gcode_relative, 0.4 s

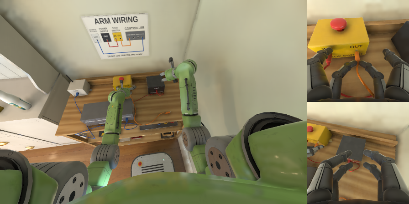R 616 -171 216, 65 17 -74, 26 -97 0, 27, tips 18 -21 147, 18 21 147, -18 21 147, -18 -21 146. L 666 129 64, 78 -11 -62, -14 -99 0, 121, tips 18 68 146, 18 -69 144, -18 -8 147, -18 10 147. Base. Camera 99 -10 722, 53 -7 -84, -14 -99 0

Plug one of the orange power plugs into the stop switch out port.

T1 G91 G1 X-0.4 Y-0.2 Z0.2 A0.0 B0.0 C0.0 S27.1
T2 G91 G1 X4.4 Y-0.1 Z1.8 A0.0 B0.0 C0.0 S126.1
T2 M100 (thumb) 0.0 5.0 -1.0
T2 M100 (index) 0.0 -3.5 -0.5
T2 M100 (middle) 0.0 0.1 -1.2
T2 M100 (ring) 0.0 -5.8 -3.0
